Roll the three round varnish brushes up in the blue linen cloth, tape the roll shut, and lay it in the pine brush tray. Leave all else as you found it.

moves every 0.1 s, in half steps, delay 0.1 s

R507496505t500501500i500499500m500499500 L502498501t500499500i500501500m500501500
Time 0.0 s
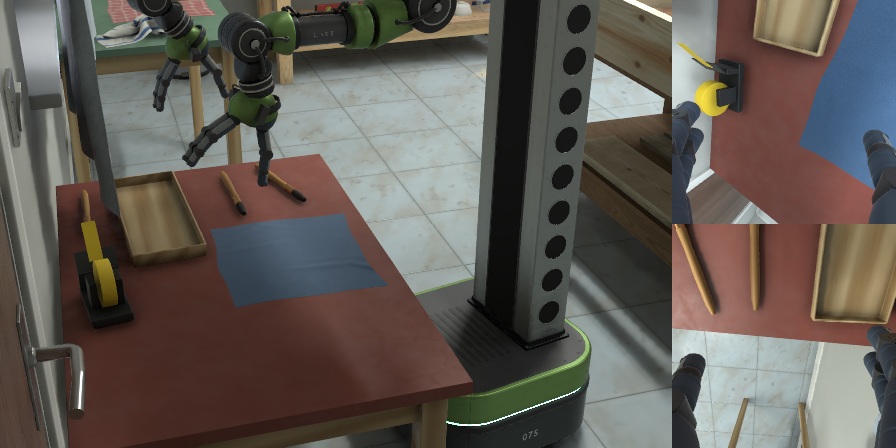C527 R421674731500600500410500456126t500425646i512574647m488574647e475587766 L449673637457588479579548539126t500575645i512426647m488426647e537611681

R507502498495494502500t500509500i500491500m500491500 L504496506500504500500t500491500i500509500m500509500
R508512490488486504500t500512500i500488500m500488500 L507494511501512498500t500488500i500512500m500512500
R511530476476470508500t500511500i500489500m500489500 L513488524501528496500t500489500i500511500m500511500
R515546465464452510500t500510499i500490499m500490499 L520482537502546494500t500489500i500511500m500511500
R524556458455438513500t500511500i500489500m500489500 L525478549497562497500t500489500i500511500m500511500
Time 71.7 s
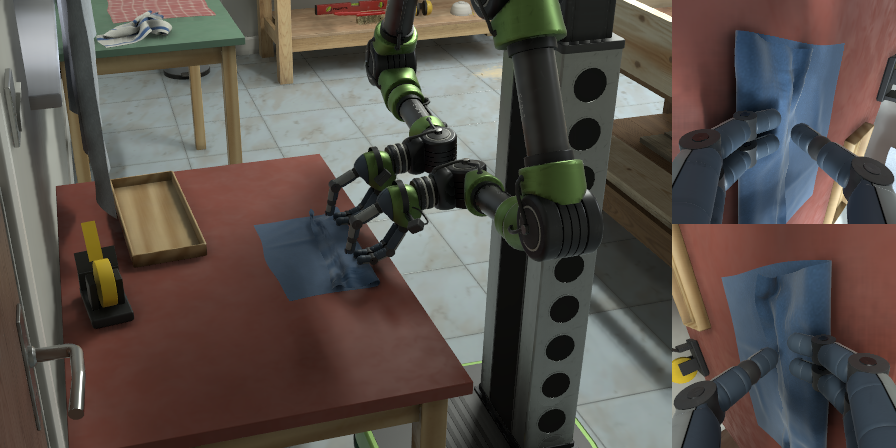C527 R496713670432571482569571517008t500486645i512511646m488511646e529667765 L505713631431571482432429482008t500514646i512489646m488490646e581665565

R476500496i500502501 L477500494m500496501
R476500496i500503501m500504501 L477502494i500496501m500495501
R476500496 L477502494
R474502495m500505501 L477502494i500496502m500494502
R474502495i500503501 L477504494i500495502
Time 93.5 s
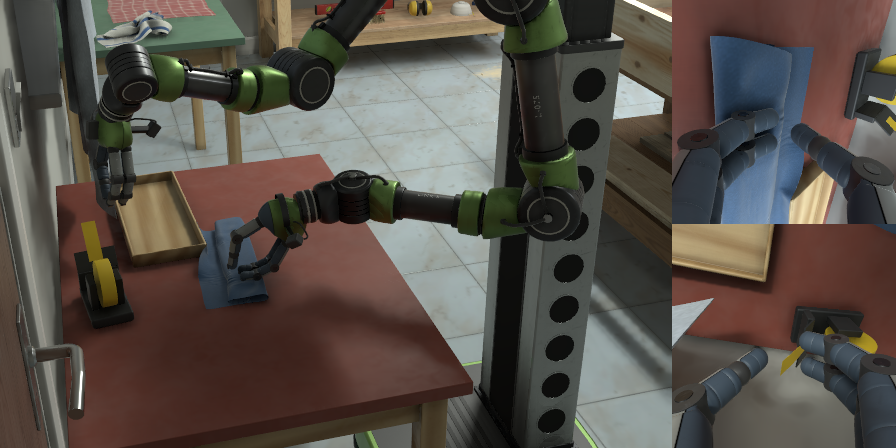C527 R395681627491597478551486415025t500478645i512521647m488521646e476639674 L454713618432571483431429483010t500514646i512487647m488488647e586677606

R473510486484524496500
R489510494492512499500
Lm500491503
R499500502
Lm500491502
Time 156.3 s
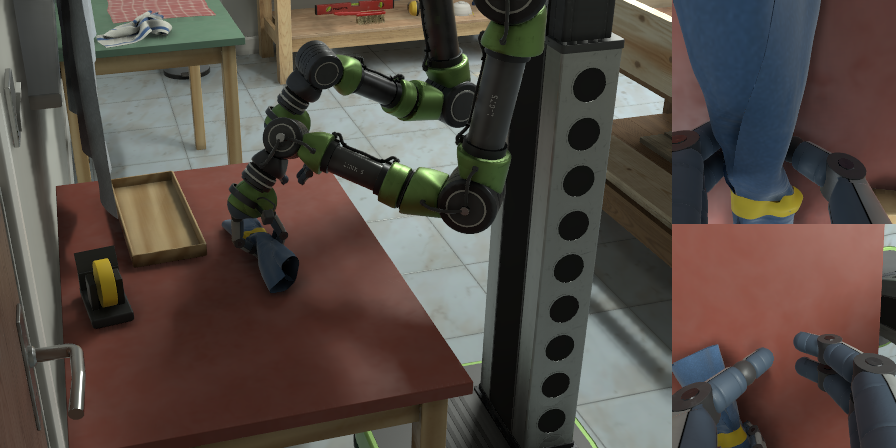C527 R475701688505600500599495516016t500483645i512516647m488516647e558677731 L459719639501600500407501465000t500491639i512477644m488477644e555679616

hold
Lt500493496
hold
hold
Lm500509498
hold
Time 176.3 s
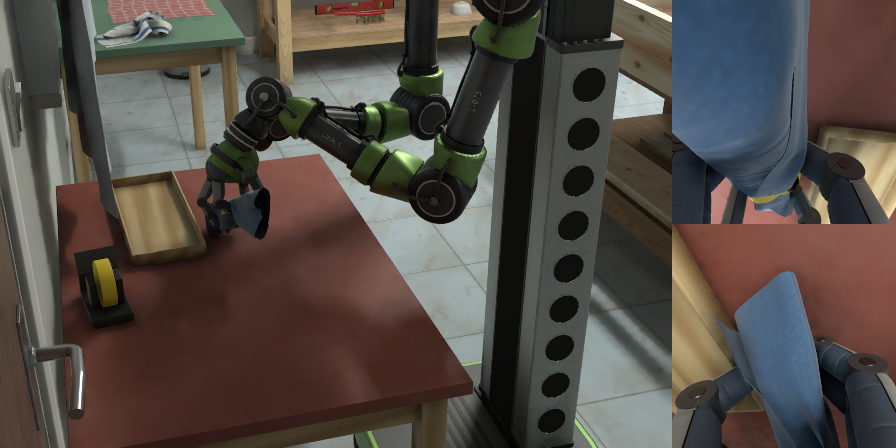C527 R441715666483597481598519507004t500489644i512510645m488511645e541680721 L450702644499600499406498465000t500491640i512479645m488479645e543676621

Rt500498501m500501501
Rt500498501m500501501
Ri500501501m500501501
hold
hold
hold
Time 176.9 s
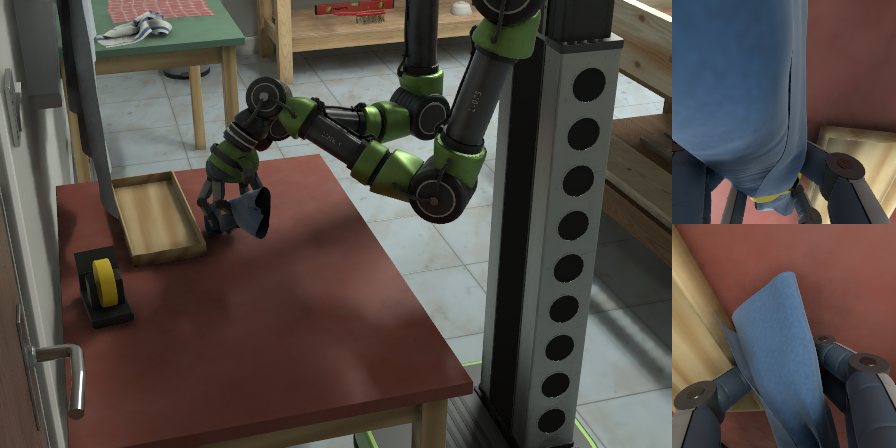C527 R441715666483597481598519507009t500486645i512512646m488513646e541680721 L450702644499600499406498465000t500491640i512479645m488479645e543676621

hold
hold
hold
hold
hold
Rt500499500
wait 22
R501490503
R500480506503500499500 L500500500502500501500
R497464509503502497500 L499502502
R493450514502502494500 L497504503504500501500
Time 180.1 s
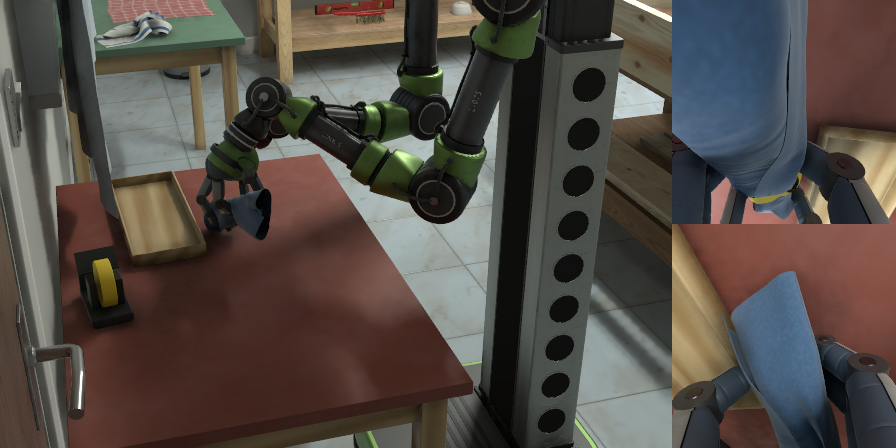C527 R441713666484597482598518507009t500486645i512512646m488513646e540680720 L450702644498600500406498465000t500491640i512479645m488479645e543676621

R483442524503504492500 L488506510
R471444534503504492500 L476506519503502503500
R451460548503506492500 L455504537503502503500
R434478557502508494500 L435502551
R423492565502508494500 L422502561501502503500
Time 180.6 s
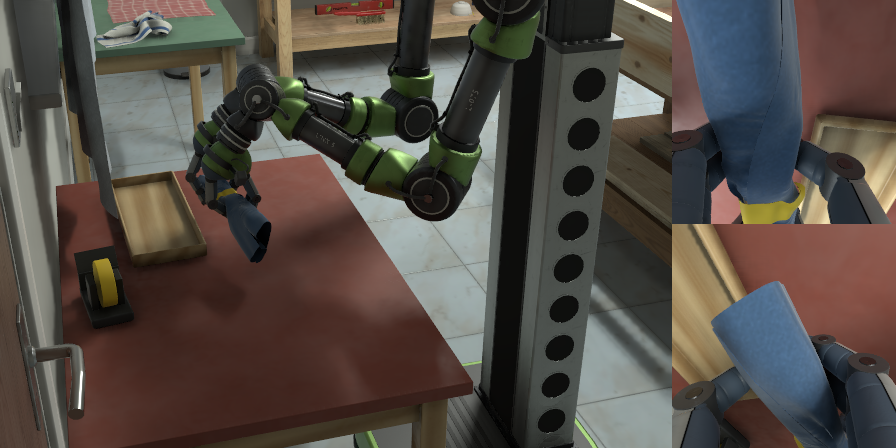C527 R433704674488598484599513504010t500486645i512512646m488513647e532679716 L444703649497600502406498466000t500491640i512479645m488479645e538675623

R420498569502508494500 L417502565501502503500
R420498569502508494500 L417500565
R420498569501508496500 L417500565501502503500
R420498567501508496500 L418500566501502504500
R420500567501508496500 L418500566
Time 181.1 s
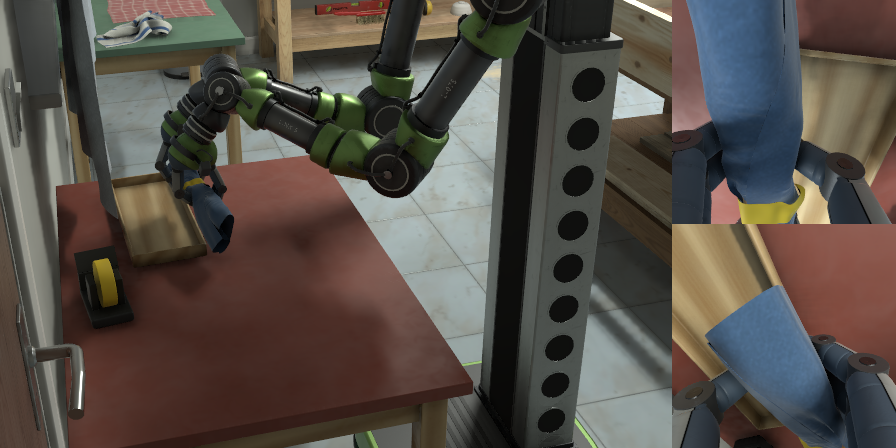C527 R416704688491599485600509498010t500486645i512512646m488513647e519677715 L426704663496600502406497467000t500491640i512479645m488479645e522666632

R420500567501508496500 L418500566502502505500
R420500567501508496500 L417502565
R426508562501508496500 L423510559
R436520553 L435520551501502503500
R457534537501506498500 L457536535
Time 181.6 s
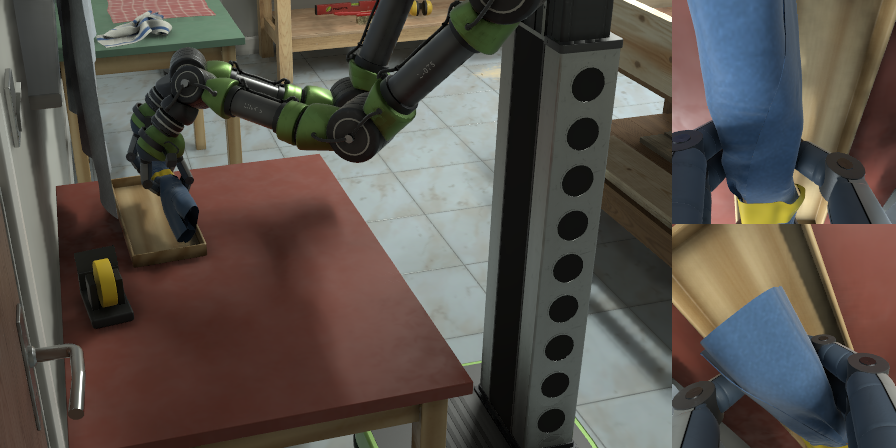C527 R400706701494599486600505493010t500486645i512512646m488513647e505673716 L409706676495600503405496468000t500491640i512479645m488479645e507653641

R477544521 L476546519
R493546508 L493548508
R500542500 L499542502
R503532499 L503530499
R503522499 L503520499
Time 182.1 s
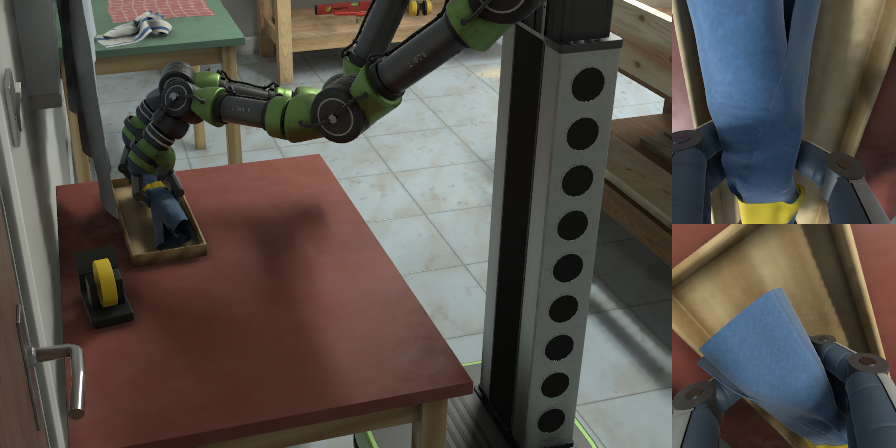C527 R397715704494599486600505491010t500486645i512512646m488513647e503673717 L406715679494600503405495469000t500491640i512479645m488479645e503648644

L503510499
hold
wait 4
L503496497
hold
R503496497 L504496495
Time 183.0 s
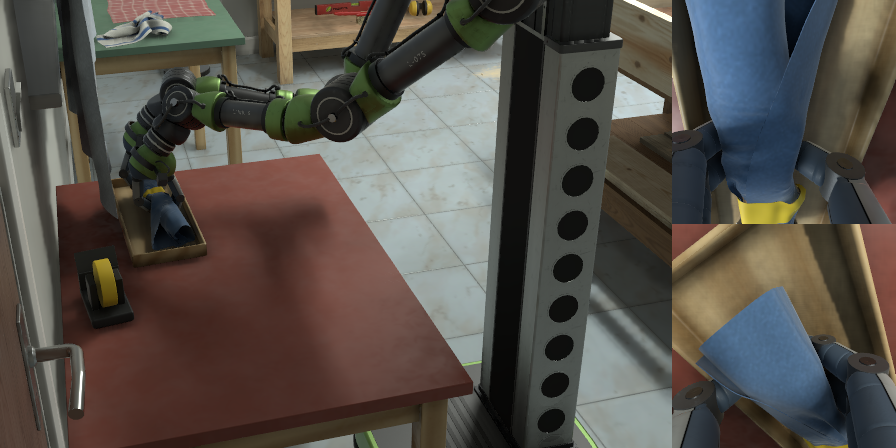C527 R397716704494599486600505491010t500486645i512512646m488513647e504673717 L406717678494600503405495469000t500491640i512479645m488479645e503648644

hold
hold
hold
hold
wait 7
Rt500495501i500505501m500505501 Lt500502500i500504499m500504499
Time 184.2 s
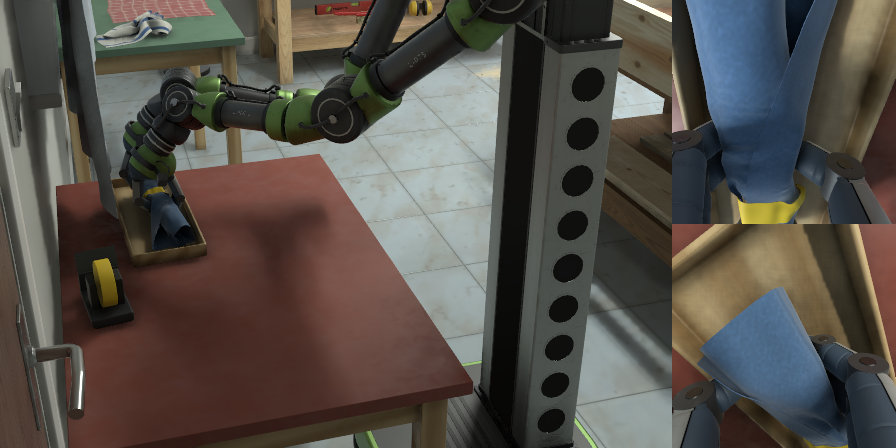C527 R397716704494599486600505491010t500486645i512512646m488513647e504673717 L406717678494600503405495469000t500491640i512479645m488479645e503648644

Rt500484501i500517501m500516501 Lt500526506i500492501m500492501
Rt500475501i500527500m500525500 Lt500543507i500482502m500482502
Rt500477500i500525499m500523499 Lt500545504i500480501m500480501
Ri500520499 Lt500533500i500485501
Ri500513499 Lt500515499i500490500m500493500
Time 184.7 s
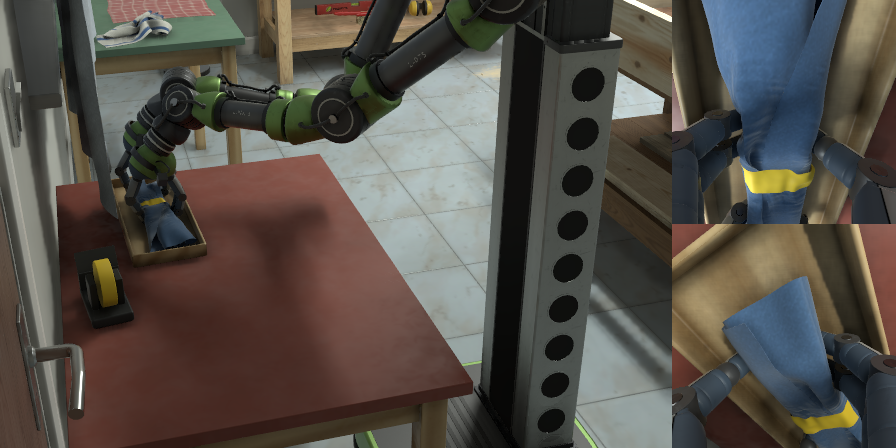C527 R397716704494599486600505491057t500462646i512536647m488536647e504673716 L406716678494600503405495469052t500533647i512464646m488463647e503648644

Ri500504500 Li500493500
Rt500497500i500501500m500503500 Lt500502500i500493500m500497500
Rt500494500i500503500m500506500 Lt500507500i500488500m500493500
Ri500504500 Li500488500m500493500
Li500490499
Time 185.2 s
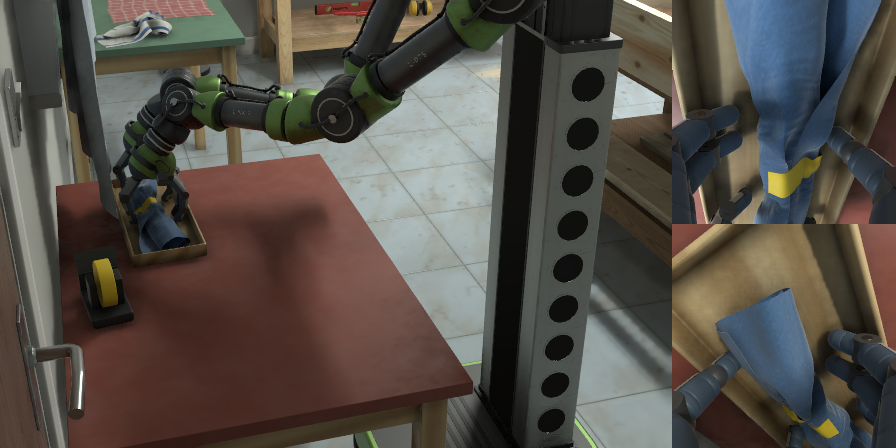C527 R397716704494599486600505491072t500455646i512544646m488544647e504673717 L406716678494600503405495469074t500546646i512453647m488456647e503648644

hold
R501490498 L503490499
R503478499 L503478499i500499500
R503456499 L503454499
R503436499 L504432499i500504501
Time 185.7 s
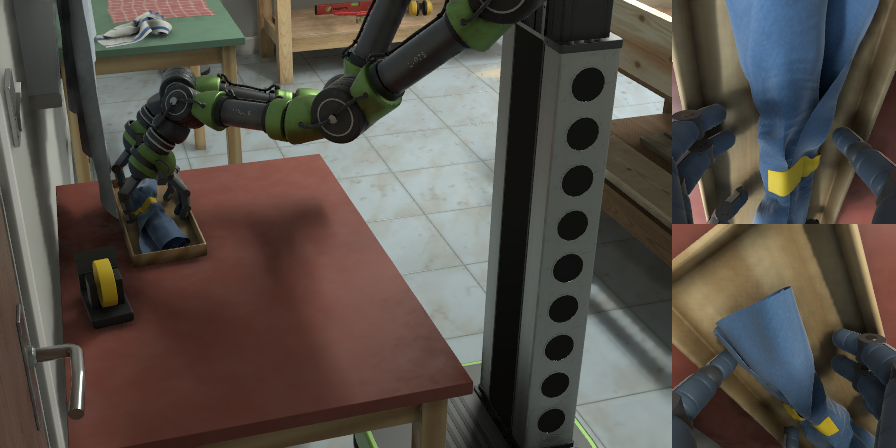C527 R397714704494599486600505491077t500453646i512547646m488546646e503673716 L406715678494600503405495469083t500549646i512446646m488452647e503649643

R515418505i500499500 L519414494i500506501
R530408511 L541408487
R554408522 L567410480
R570414530 L585418476
R570432530 L583434477
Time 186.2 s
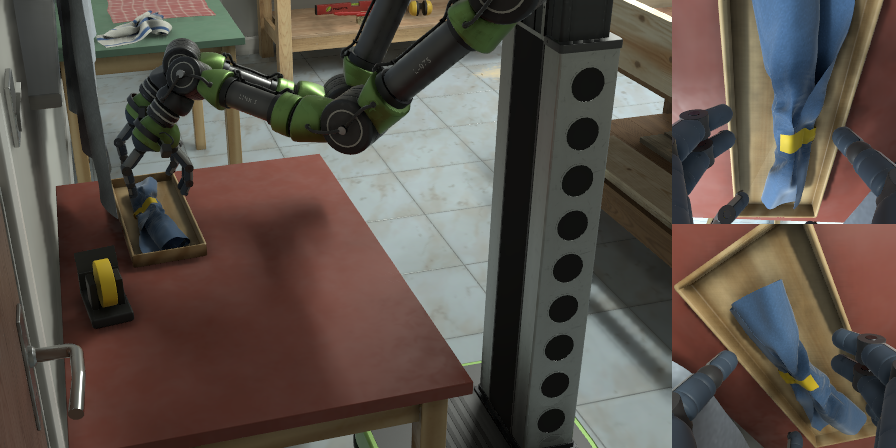C527 R402698706494599486599505491077t500453646i512546646m488546646e506674717 L412698676493600503405495469080t500549646i512451647m488452647e511657641

R556450522 L566454482
R534472512 L539472487
R515486505
hold
hold
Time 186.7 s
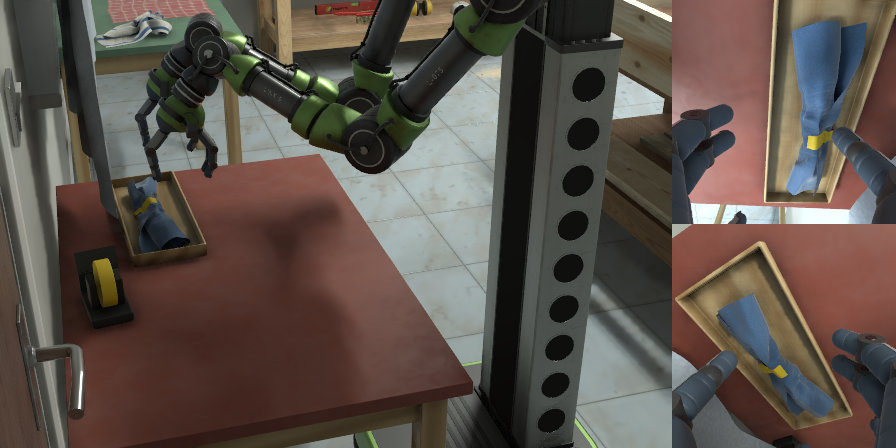C527 R411690710494599486599505491077t500453646i512546646m488546646e509675718 L422690673493600503405495469080t500549646i512452647m488452647e516661639

hold
L504498499
hold
hold
hold
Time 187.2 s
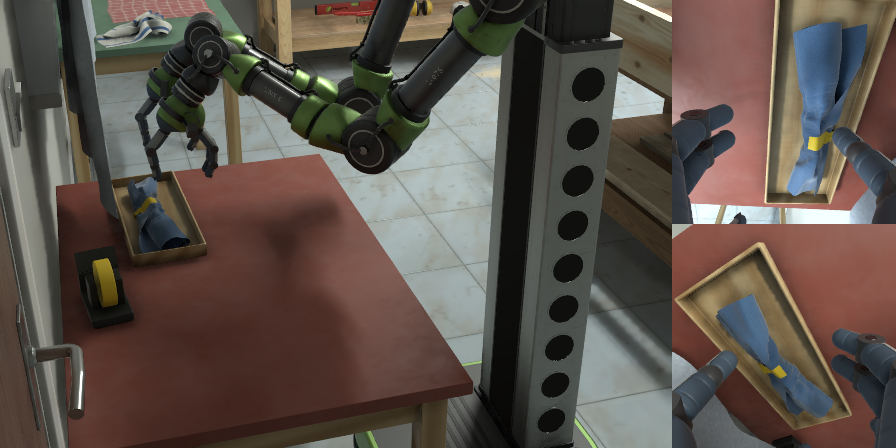C527 R411690710494599486599505491077t500453646i512546646m488546646e509675718 L423690673494600503405495469080t500549646i512452647m488452647e516661639

hold
hold
hold
hold
hold
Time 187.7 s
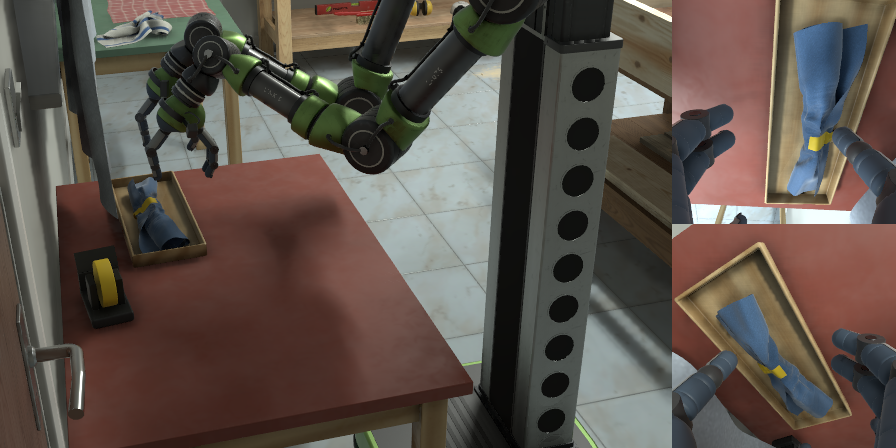C527 R411690710494599486600505491077t500453646i512546646m488546646e509675718 L423690673494600503405495469080t500549646i512452647m488452647e516661639

hold
hold
hold
hold
hold
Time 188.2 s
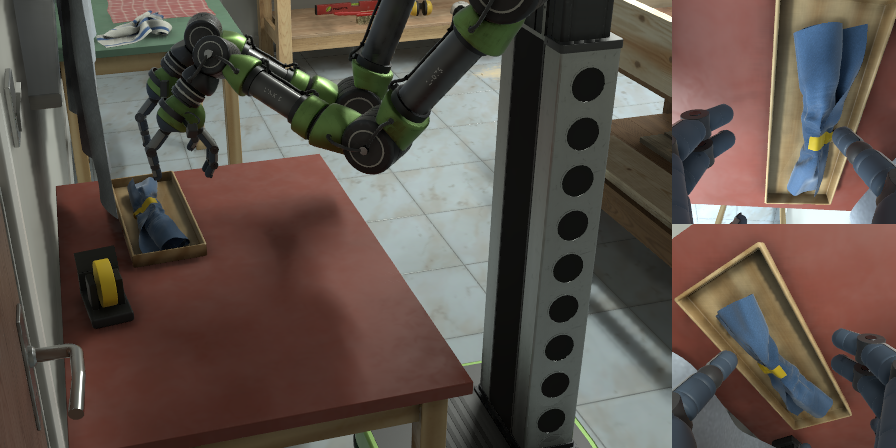C527 R411690710494599486600505491077t500453646i512546646m488546646e509675718 L423690673494600503405495469080t500549646i512452647m488452647e516661639

hold
hold
hold
hold
hold
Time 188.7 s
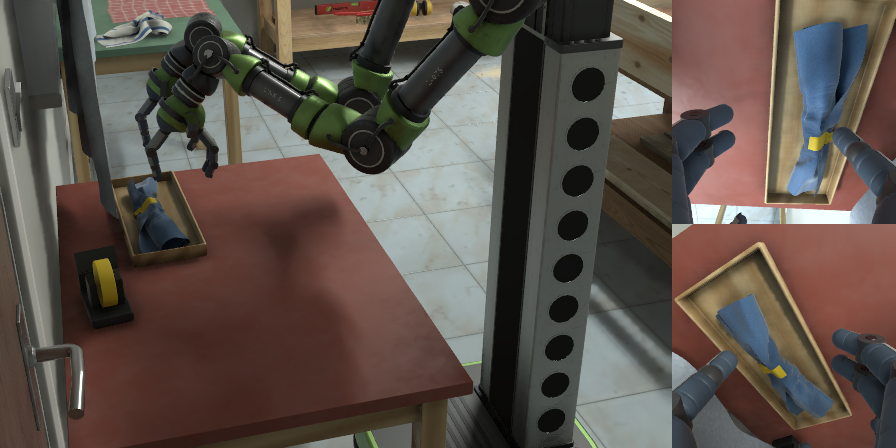C527 R411690710494599486600505491077t500453646i512546646m488546646e509675718 L423690673494600503405495469080t500549646i512452647m488452647e516661639

done
